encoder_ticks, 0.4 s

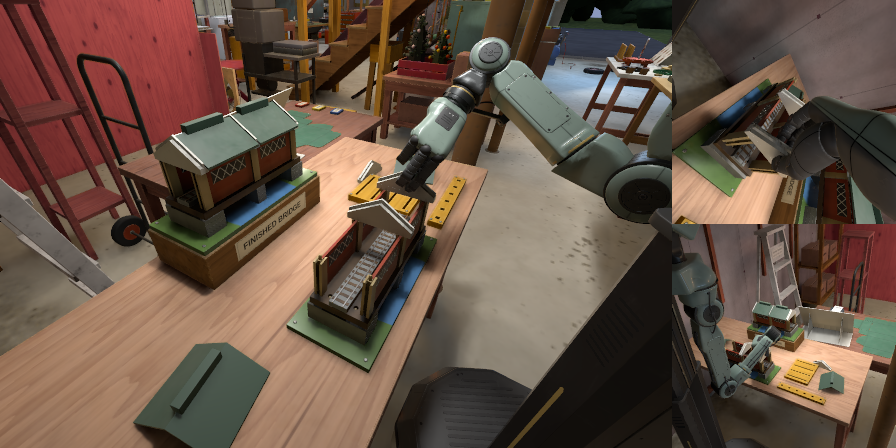R joints -44 -5 125 45 -105 -103, 231 347 187, 19 40 -89, -92 40 -2, 18, tips 19 37 149, 31 75 150, 8 73 150, -13 52 67. Torso joints 783. Base. Camera -385 478 508, 81 4 -59, 6 -100 2
1543,1988,3467,2557,854,872,18,19,37,149,31,75,150,8,73,150,-13,52,67,783,0,0,2048

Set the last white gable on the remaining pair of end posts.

1549,2039,3538,2593,772,967,30,19,31,149,31,83,150,8,82,150,-13,51,74,783,0,0,2048
